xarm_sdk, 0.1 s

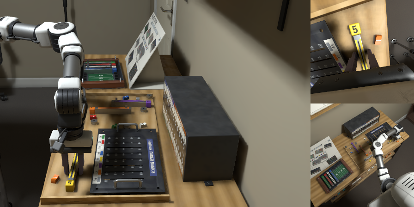R 668 -462 826, 0 1 -100, -100 -6 0, 30. Base. Camera 874 -1287 1462, 2 89 -45, 100 0 5
arm.set_servo_cartesian([668.1, -462.3, 826.2, -180.0, 0.4, -86.8])
arm.set_gripper_position(232)
base.move(0.0, 0.0, 0.0)

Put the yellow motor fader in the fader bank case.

arm.set_servo_cartesian([668.0, -462.3, 826.3, -179.9, 0.4, -86.8])
arm.set_gripper_position(0)
